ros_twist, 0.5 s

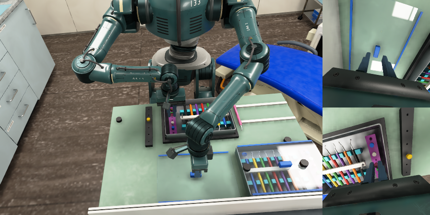R 337 -34 911, 0 -1 -100, 11 -99 1, 11. L 588 62 909, 0 0 -100, -100 -8 0, 34. Base. Camera 995 27 1647, -68 -11 -72, -7 99 -8

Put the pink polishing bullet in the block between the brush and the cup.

right_twist: {linear: {x: 0.000, y: 0.001, z: -0.017}, angular: {x: 0.00, y: 0.00, z: 0.00}}
right_gripper: {position: 0.000}
left_twist: {linear: {x: 0.000, y: 0.000, z: 0.000}, angular: {x: 0.00, y: 0.00, z: 0.00}}
left_gripper: {position: 0.034}
cmd_vel: {linear: {x: 0.000, y: 0.000}, angular: {z: 0.000}}
